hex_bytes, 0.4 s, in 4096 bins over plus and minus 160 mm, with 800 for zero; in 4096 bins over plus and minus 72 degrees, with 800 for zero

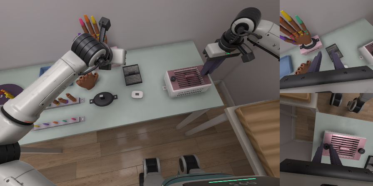R 308 536 357, 0 100 0, -98 -1 -20, 25. L -108 461 371, 7 83 56, 99 0 -12, 40. Camera 642, -1 91 42, 100 2 0

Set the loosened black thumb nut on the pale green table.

7FD7FC7C27FF7FF7CFFFF800800800800800800B0E
